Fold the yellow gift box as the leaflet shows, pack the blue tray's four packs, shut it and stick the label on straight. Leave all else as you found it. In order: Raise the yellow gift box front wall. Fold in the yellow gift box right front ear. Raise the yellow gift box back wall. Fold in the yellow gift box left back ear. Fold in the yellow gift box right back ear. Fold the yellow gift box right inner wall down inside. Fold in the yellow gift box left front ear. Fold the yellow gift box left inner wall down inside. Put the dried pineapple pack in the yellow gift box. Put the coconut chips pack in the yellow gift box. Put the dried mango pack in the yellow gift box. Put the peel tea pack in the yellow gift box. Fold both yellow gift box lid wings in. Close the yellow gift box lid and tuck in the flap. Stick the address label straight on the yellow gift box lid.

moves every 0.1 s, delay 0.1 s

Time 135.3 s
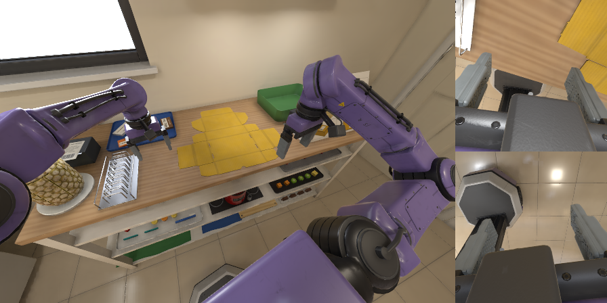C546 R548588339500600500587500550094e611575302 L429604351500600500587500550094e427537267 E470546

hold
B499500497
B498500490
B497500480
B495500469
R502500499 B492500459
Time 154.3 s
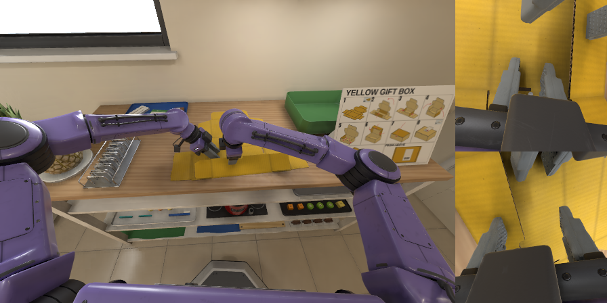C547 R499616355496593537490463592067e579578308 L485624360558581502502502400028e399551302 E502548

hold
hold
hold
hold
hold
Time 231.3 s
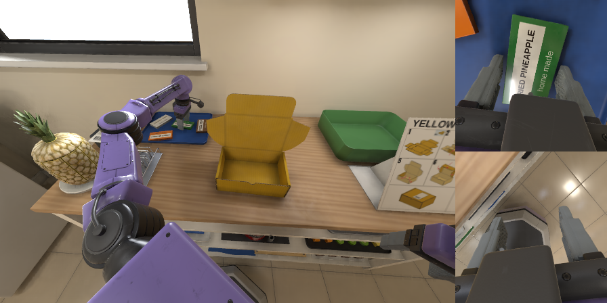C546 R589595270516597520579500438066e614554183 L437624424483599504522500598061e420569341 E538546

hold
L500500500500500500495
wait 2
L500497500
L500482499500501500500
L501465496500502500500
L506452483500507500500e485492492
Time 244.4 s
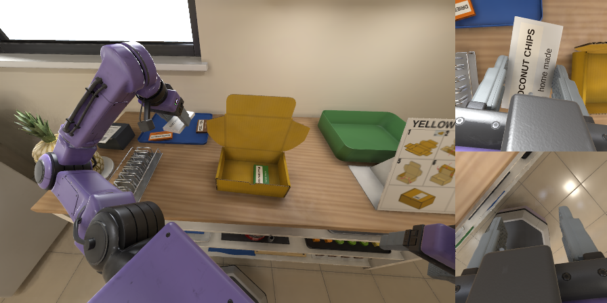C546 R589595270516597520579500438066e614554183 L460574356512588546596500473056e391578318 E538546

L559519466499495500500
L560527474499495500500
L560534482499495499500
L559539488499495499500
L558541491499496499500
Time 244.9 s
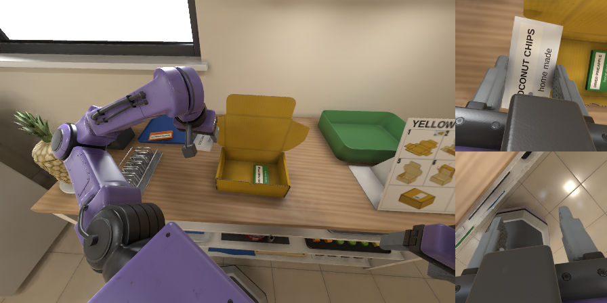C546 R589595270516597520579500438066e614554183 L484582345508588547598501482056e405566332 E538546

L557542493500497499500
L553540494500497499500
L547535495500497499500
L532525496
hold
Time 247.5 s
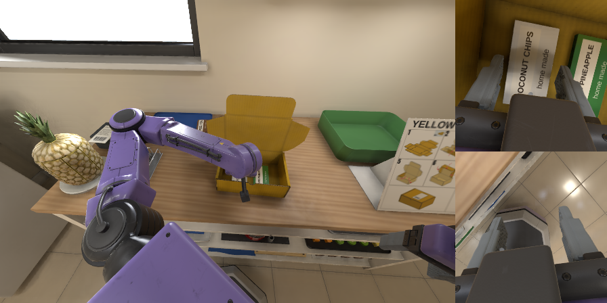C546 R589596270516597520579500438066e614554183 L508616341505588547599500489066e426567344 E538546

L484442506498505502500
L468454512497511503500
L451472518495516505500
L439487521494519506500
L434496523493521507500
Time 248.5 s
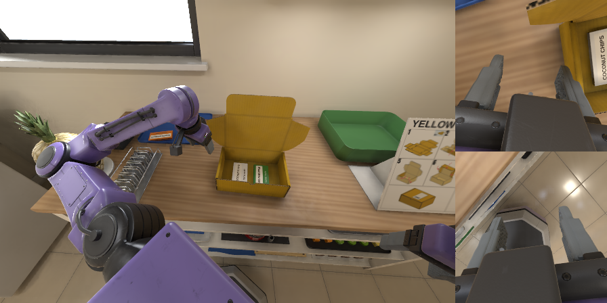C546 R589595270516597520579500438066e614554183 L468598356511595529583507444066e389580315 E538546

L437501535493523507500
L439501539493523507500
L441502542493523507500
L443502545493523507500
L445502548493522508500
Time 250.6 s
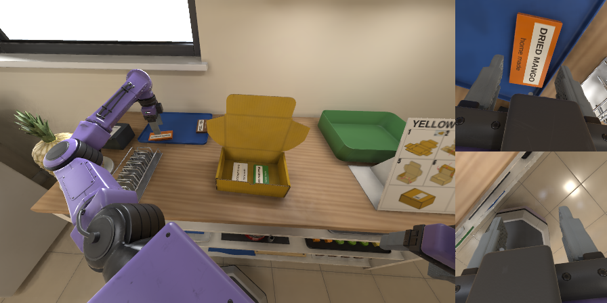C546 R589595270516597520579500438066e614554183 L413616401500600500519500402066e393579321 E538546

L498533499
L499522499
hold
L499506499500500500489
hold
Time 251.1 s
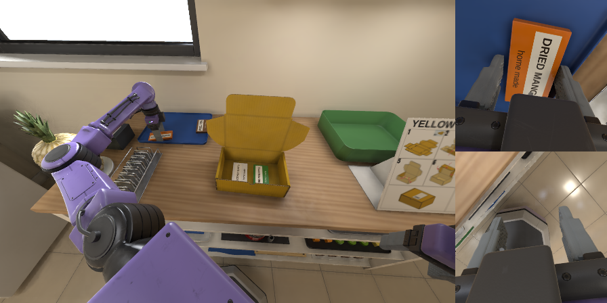C546 R589595270516597520579500438066e614554183 L413625400500600500518500402057e392580320 E538546

hold
L499501500500500500496
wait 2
L499498500
L500485499
L502468497501499500500
L511453489501495500500
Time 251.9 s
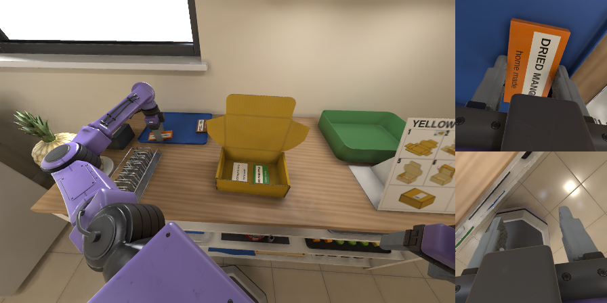C546 R589595270516597520579500438066e614554183 L413623400500600500518500402057e393580320 E538546

L520447479500490500500
L529450468499485500500
L535456462499482500500
L540465457499480500500
L543473453499478500500
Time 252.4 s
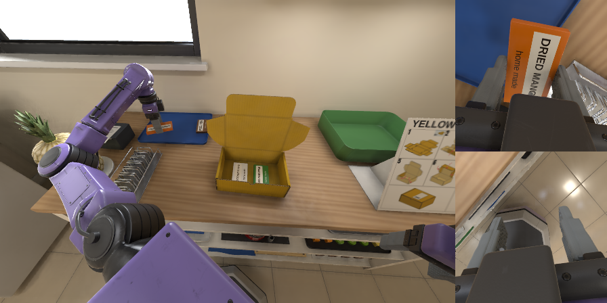C546 R589595270516597520579500438066e614554183 L422603390500600501535501406057e391579318 E538546

L545481450499477500500
L546488448499476500500
L547493448499476499500
L548497447499475499500
L548499447499475499500
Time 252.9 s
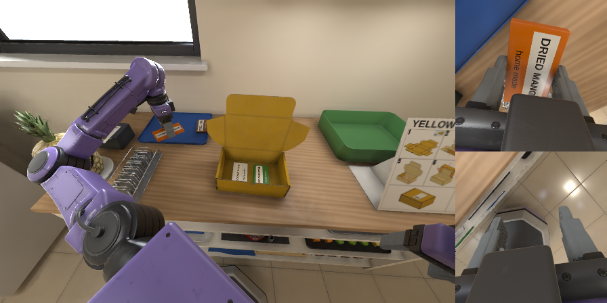C546 R589595270516597520579500438066e614554183 L441597370500600501563501423057e389578314 E538546

L549500447499475499500
L550500449499476499500
L553500452499477500500
L557501458498478500500
L561502464499480499500
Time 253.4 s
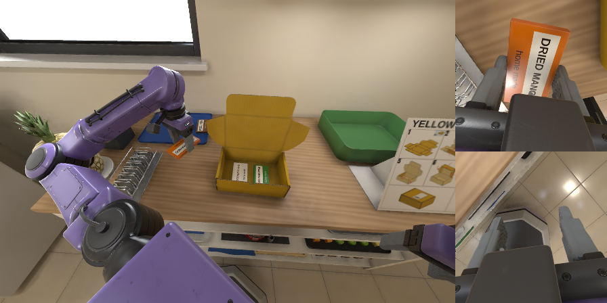C546 R589595270516597520579500438066e614554183 L461596349499600501586501449057e392575319 E538546

L565503473499482499500
L567504480500485499500
L569504488499487499500
L571505493500489499500e561493542
L572505496500490499500e566496538
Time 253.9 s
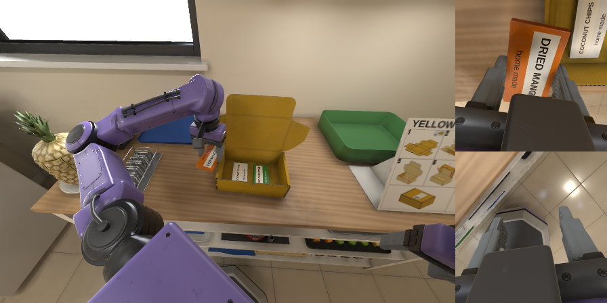C546 R589595270516597520579500438066e614554183 L487598340499600500595501470057e411570337 E538546

L572506497500490499500
L572506498500490499500
L570506498500491499500
L566506499500492499500e561499513
L558505499501493499500e554501508
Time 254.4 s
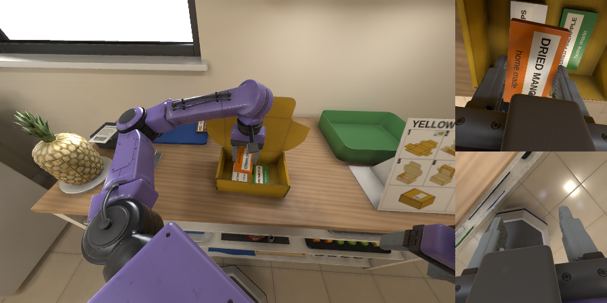C546 R589595270516597520579500438066e614554183 L516600339499600500599501483057e439568347 E538546

L540504498
L521502499501497499500
hold
hold
hold
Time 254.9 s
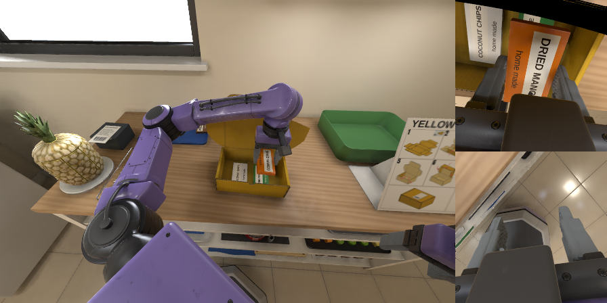C546 R589595270516597520579500438066e614554183 L529602339500600501599500489057e448569348 E538546

hold
L500515499499501500500
L499530499
L499545499e495529502
Re500500499 L499550500e495532501
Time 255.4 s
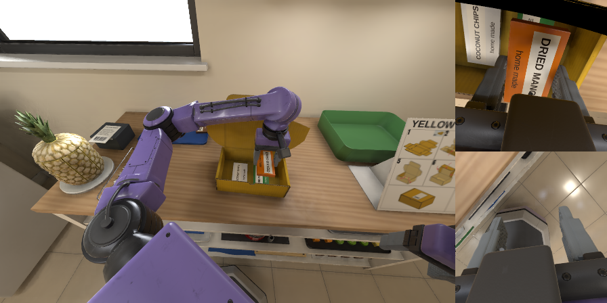C546 R589595270516597520579500438066e614554183 L529607339500600500599500488057e447573349 E538546

L500545500
L500534500
L500520499
L500510499501501500515
L500503500501501500510
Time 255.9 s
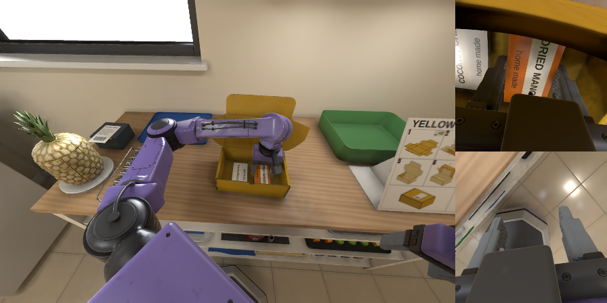C546 R589595270516597520579500438066e614554183 L529622339500600500599500488057e446581348 E538546

hold
L500500500500500500500
hold
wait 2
L500481500
L500462500e503481501
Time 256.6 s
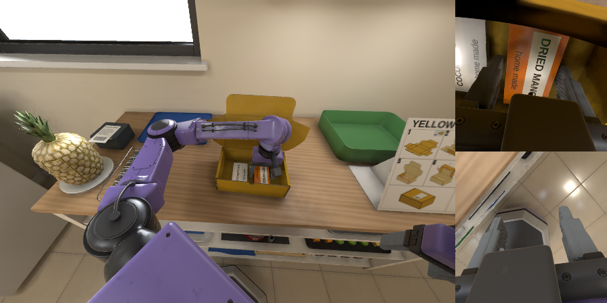C546 R589595270516597520579500438066e614554183 L529623339500600500599500487067e446580348 E538546

L498443501e502469500
L492437500e498464498
L472449503501499500500e477470496
L451466506502498500500e455484493
L435484508502497500500
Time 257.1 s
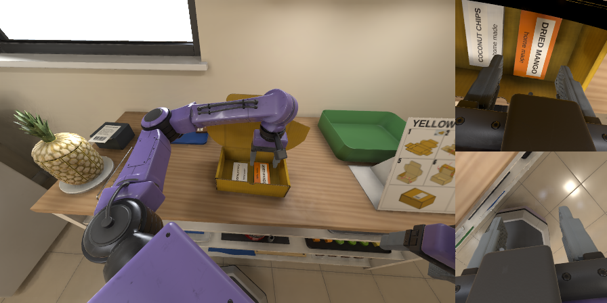C546 R588595270516597520579500438066e614554183 L524601340500600501599500488067e440568348 E538546

L427494509502497500500
L425499509502497501500
L425500508502497501500e428509468
L425501508502497501500
L425501510502497501500
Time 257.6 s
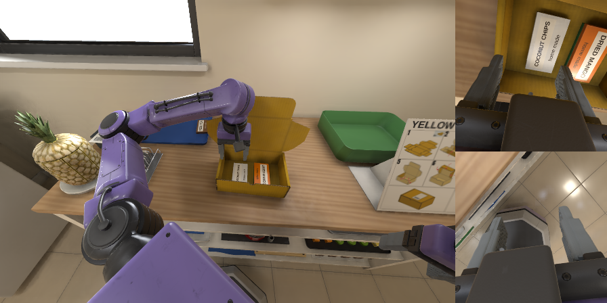C546 R589596270516597520579500438066e614554183 L495599343501600505600499492067e412571337 E538546

L426501515503497501500
L428500522503497501500
L436500534503497501500
L446501546503497501500
L461501559503496501500
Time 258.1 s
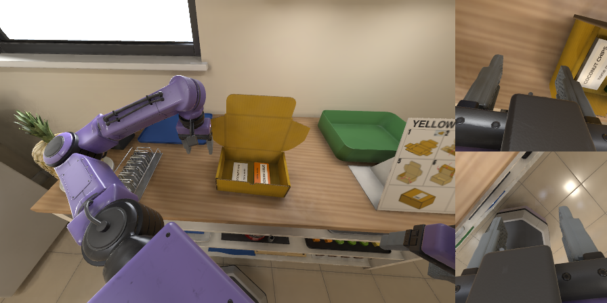C546 R589595270516597520579500438066e614554183 L467599352501600509600499496067e392575320 E538546

L475501568503496501500
L488501573503496501500
L497501575503497501500
L502501576504497501500
L504500576504497501500
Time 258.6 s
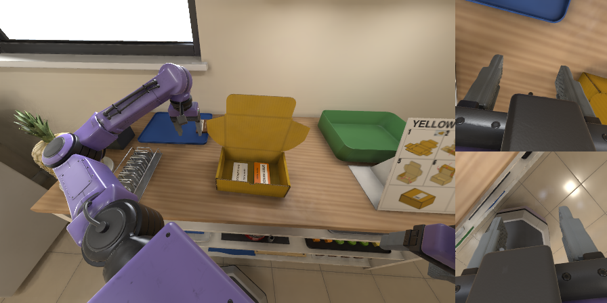C546 R589595270516597520579500438066e614554183 L459599380500599511600500501067e398574327 E538546

L504500576504497501500
L504502576504497500500e540495531
L504509574504498500500e543499530
L504518568504498500500
L503533549
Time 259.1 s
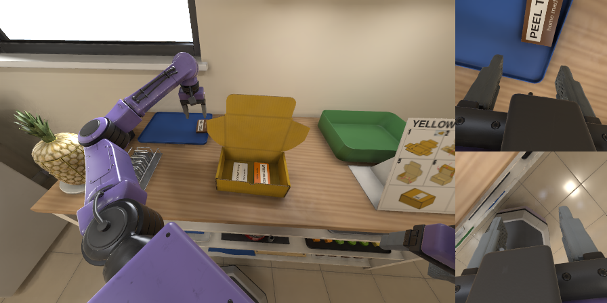C546 R589595270516597520579500438066e614554183 L461600410500599515600500504067e415572339 E538546

L502542529
L500535513
L499521505
hold
hold
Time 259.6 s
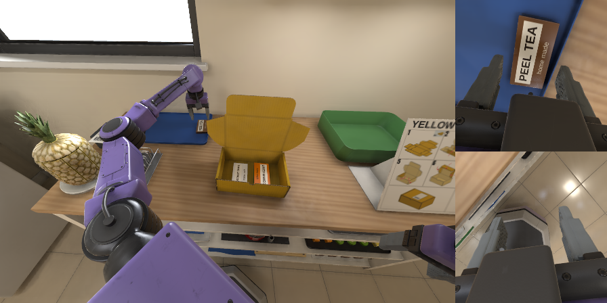C546 R589596270516597520579500438066e614554183 L461612420499599516600500505067e419574341 E538546

L500501500501500500500
hold
hold
hold
L506503500500500493500
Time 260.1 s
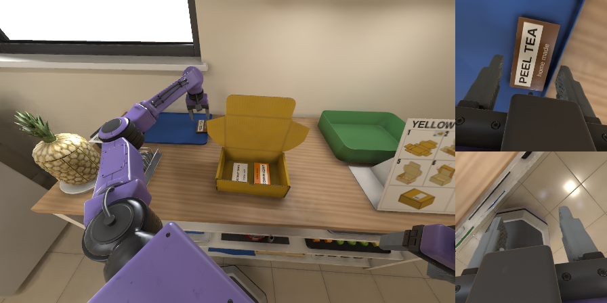C546 R589596270516597520579500438066e614554183 L461612420499598517600500505067e418574341 E538546

L511506501501500486483
L514508502501500480500
L515508503501500477480
L516508503501500476500
L516508503502500476484
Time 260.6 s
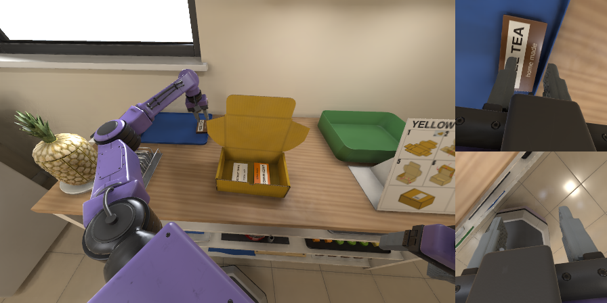C546 R589596270516597520579500438066e614554183 L466615421520596518597478505032e414576339 E538546

L516510502502500477500
L515512502502500479483
L510515502501500484500
L505515501
L499511500
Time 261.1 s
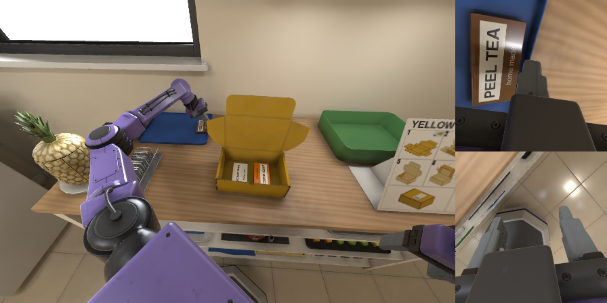C546 R589596270516597520579500438066e614554183 L472620422547586520587452504000e409578336 E538546

L494506500
L491503499
L489501499
L490494499500500503500
L491486499500500506514
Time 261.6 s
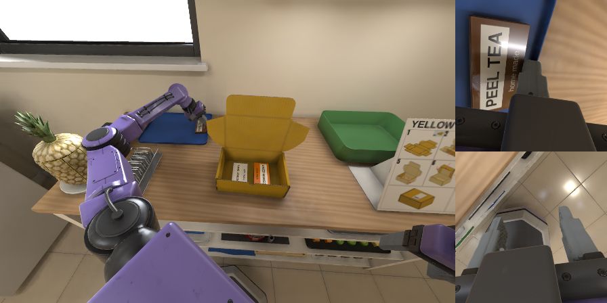C546 R589596270516597520579500438066e614554183 L469622422548585520586450504000e407578335 E538546

L492483499499500511508
L491486498499500516508e509498506
L489490498499500519500e512499508
L488494498499500521530e512499508
L487495498499500521500e513498508
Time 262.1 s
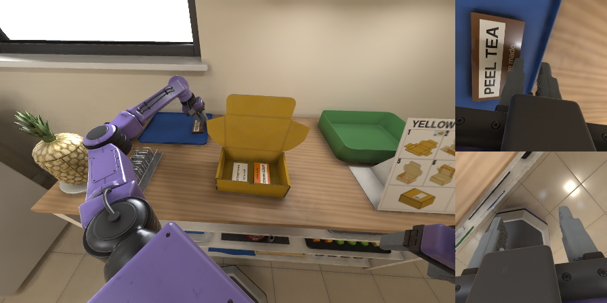C546 R589595270516597520579500438066e614554183 L465616421532593519594467505034e410576337 E538546

L488495497499500521531
L488495497499500521500
L489496497499500520500
L491497499499499515500
hold
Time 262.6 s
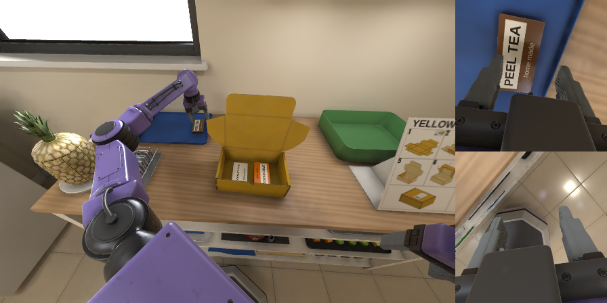C546 R589595270516597520579500438066e614554183 L460615420504598518600495505067e416575340 E538546

hold
hold
hold
L497511498
L494522497
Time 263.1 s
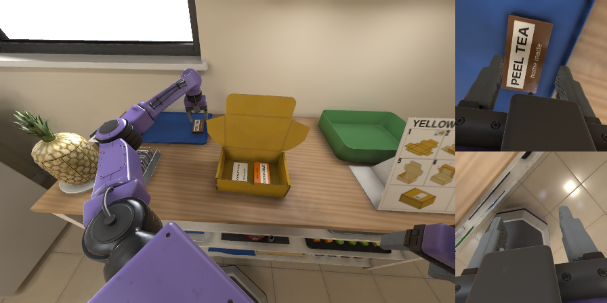C546 R589595270516597520579500438066e614554183 L459615420499598518600500506067e416575340 E538546

L493529498
L495527499
L498518500500501500500
hold
hold
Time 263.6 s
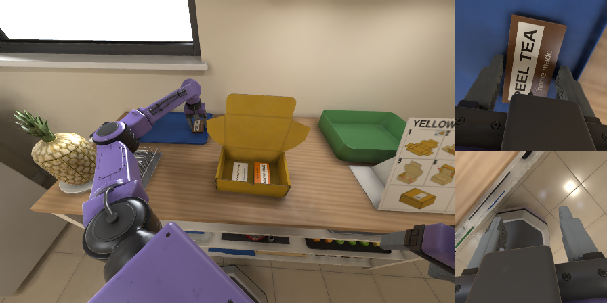C546 R589595270516597520579500438066e614554183 L458624420499598517600500505067e414577339 E538546

hold
hold
L500500500500500500488
hold
L500500499
L500500499500500500496
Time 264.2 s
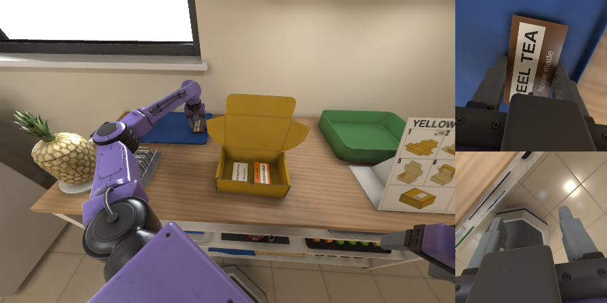C546 R589595270516597520579500438066e614554183 L457624419499598517600500505057e414577339 E538546

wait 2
L500490500
L500473500
L500454500
L500439499e508488504
L495437491e503488502
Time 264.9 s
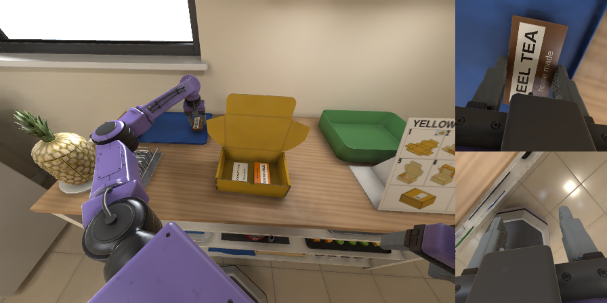C546 R589595270516597520579500438066e614554183 L457615419499598517600500505056e415574339 E538546

L486445476
L475460460500501501500
L467478447
L466491439499502500500
L469499434
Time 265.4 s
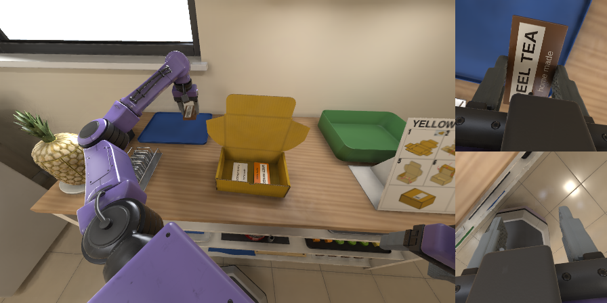C546 R589595270516597520579500438066e614554183 L450597407499598519600500504056e402573331 E538546

L477502431498503500500
L487503428498503500500
L500504428498504500500
L512504428498504500500e477503465
L524505431498504500500
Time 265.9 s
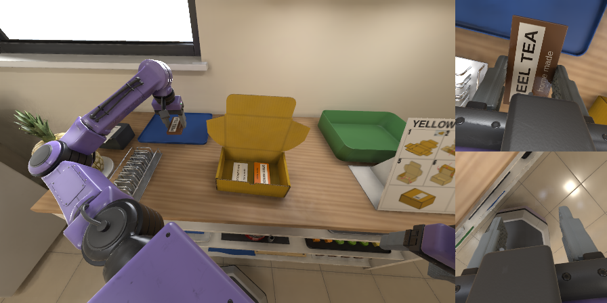C546 R589595270516597520579500438066e614554183 L443597379500598519600500500056e388577313 E538546

L533505434498504500500
L542505439499504500500
L549504445499504500500
L556504452499504500500
L561504460499504500500
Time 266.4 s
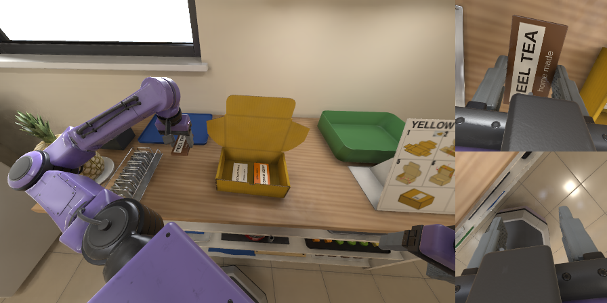C546 R589596270516597520579500438066e614554183 L458599354501598519600500494056e388575313 E538546

L566504469
L570504477499503500500e551495559
L573503484499503499500e561497559
L574503489499503499500e568499554
L572502492499503499500e568497545
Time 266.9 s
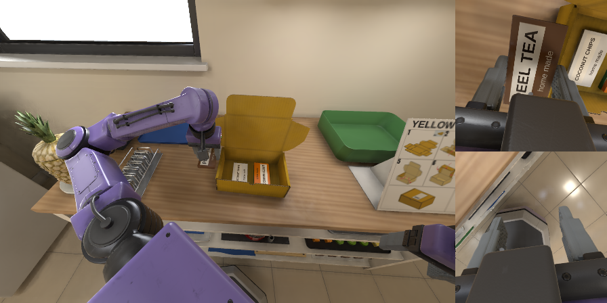C546 R589595270516597520579500438066e614554183 L485600343501598518599501490056e408572335 E538546

L566502494500503499500e566497535
L552502495e551497523
L532502496e531501513
hold
hold
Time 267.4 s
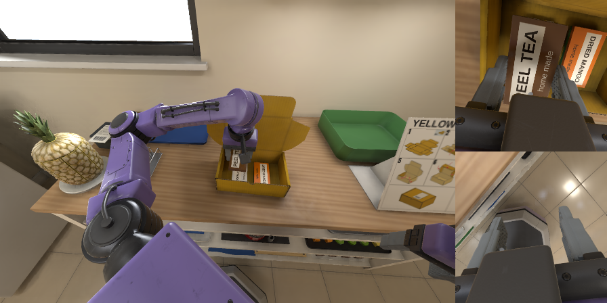C546 R588595270516597520579500438066e614554183 L507600341502598518599501487056e427571345 E538546

hold
hold
L500514499
L500530498500499500500
L500545498
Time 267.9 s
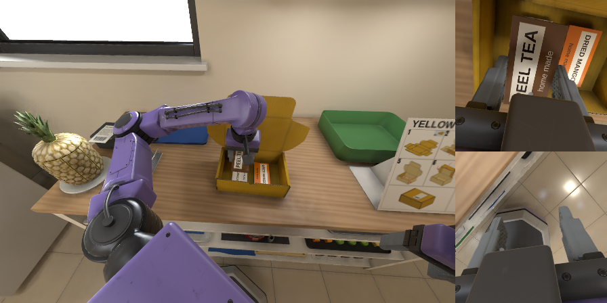C546 R589595270516597520579500438066e614554183 L507603341502598517599500487056e427574345 E538546

Re500500499 L500551499e494525498
L500545499e495523497
Re500501500 L500535499
L499520499
L499510500500500500514
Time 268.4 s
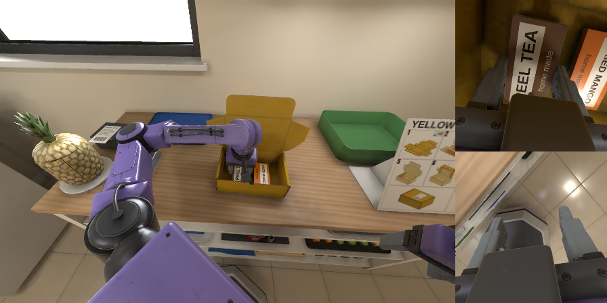C546 R589596270516597520579500438066e614554183 L508621341502598517599500488056e425582344 E538546

L500502500500500500510
hold
L500500500
hold
hold
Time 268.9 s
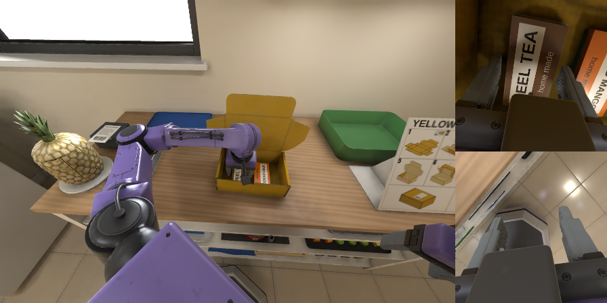C546 R589595270516597520579500438066e614554183 L507622341502598517599500488070e425582344 E538546

hold
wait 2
L500484500
L500468500
L500450500
L500442500
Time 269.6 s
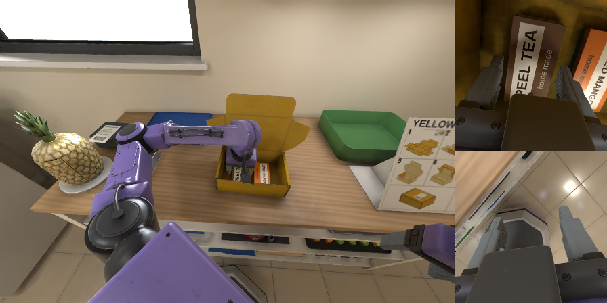C546 R589595270516597520579500438066e614554183 L507616341502598517599500488066e425578344 E538546

L500441500
L500447499
L500465499
L500481500
L500494500
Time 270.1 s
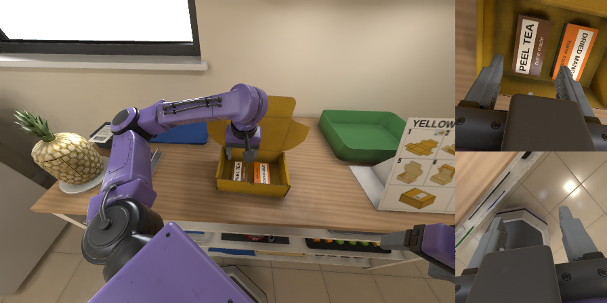C546 R589595270516597520579500438066e614554183 L507595341502598518599500488066e428567345 E538546

hold
hold
hold
B499500503
B497500514
B494500531
